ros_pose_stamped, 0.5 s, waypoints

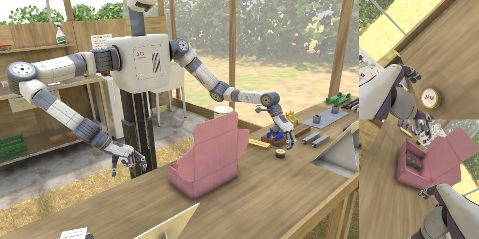R 438 -312 139, 12 4 -99, 43 90 9, 96, tips 15 -12 123, 24 104 125, 6 106 125, -10 40 67, -22 39 60. L 628 406 76, -5 1 -100, -100 8 5, 79, tips 15 0 125, 24 -94 126, 6 -94 125, -10 -40 66, -22 -39 60. Base. Camera 1262 -624 669, -77 53 -36, 59 81 -7
right_pose: {position: {x: 0.4381, y: -0.3119, z: 0.1392}, orientation: {x: 0.220, y: 0.973, z: 0.033, w: 0.052}}
right_gripper: {position: 0.0960}
right_thumb: {thumb_x: 0.0148, thumb_y: -0.0120, thumb_z: 0.1229}
right_index: {index_x: 0.0237, index_y: 0.1041, index_z: 0.1249}
right_middle: {middle_x: 0.0060, middle_y: 0.1058, middle_z: 0.1250}
right_ring: {ring_x: -0.0096, ring_y: 0.0397, ring_z: 0.0667}
right_little: {little_x: -0.0217, little_y: 0.0394, little_z: 0.0600}
left_pose: {position: {x: 0.6279, y: 0.4060, z: 0.0761}, orientation: {x: 0.677, y: -0.735, z: -0.021, w: 0.017}}
left_gripper: {position: 0.0789}
left_thumb: {thumb_x: 0.0152, thumb_y: 0.0001, thumb_z: 0.1247}
left_index: {index_x: 0.0238, index_y: -0.0940, index_z: 0.1256}
left_middle: {middle_x: 0.0064, middle_y: -0.0938, middle_z: 0.1253}
left_ring: {ring_x: -0.0099, ring_y: -0.0403, ring_z: 0.0662}
left_little: {little_x: -0.0215, little_y: -0.0392, little_z: 0.0599}
base: {forward: 0.0000, left: 0.0000, turn_left: 0.000}

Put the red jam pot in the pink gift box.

right_pose: {position: {x: 0.4380, y: -0.3119, z: 0.1392}, orientation: {x: 0.220, y: 0.973, z: 0.033, w: 0.052}}
right_thumb: {thumb_x: 0.0149, thumb_y: -0.0121, thumb_z: 0.1229}
right_index: {index_x: 0.0239, index_y: 0.1057, index_z: 0.1237}
right_middle: {middle_x: 0.0061, middle_y: 0.1060, middle_z: 0.1250}
right_ring: {ring_x: -0.0096, ring_y: 0.0397, ring_z: 0.0666}
right_little: {little_x: -0.0215, little_y: 0.0391, little_z: 0.0604}
left_pose: {position: {x: 0.6281, y: 0.4053, z: 0.0215}, orientation: {x: 0.678, y: -0.735, z: -0.020, w: 0.017}}
left_gripper: {position: 0.0793}
left_thumb: {thumb_x: 0.0153, thumb_y: 0.0009, thumb_z: 0.1255}
left_index: {index_x: 0.0240, index_y: -0.0949, index_z: 0.1258}
left_middle: {middle_x: 0.0067, middle_y: -0.0935, middle_z: 0.1254}
left_ring: {ring_x: -0.0100, ring_y: -0.0404, ring_z: 0.0662}
left_little: {little_x: -0.0212, little_y: -0.0399, little_z: 0.0596}
base: {forward: 0.0001, left: 0.0004, turn_left: 0.000}
